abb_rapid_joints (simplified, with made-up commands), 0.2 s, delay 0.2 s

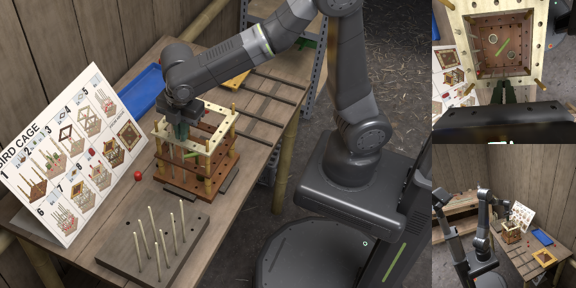R joints -37 27 90 1 62 -54, 462 223 184, 1 3 -100, -100 0 -1, 6. Torso joints 466. Base. Camera 10 929 1081, 30 -60 -75, -89 -45 0
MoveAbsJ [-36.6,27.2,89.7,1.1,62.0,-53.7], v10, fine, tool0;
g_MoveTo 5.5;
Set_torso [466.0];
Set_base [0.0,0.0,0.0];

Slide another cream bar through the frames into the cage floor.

MoveAbsJ [-36.7,27.8,90.3,1.1,60.6,-53.6], v20, fine, tool0;
g_MoveTo 0.0;
Set_base [0.0,-0.1,0.0];
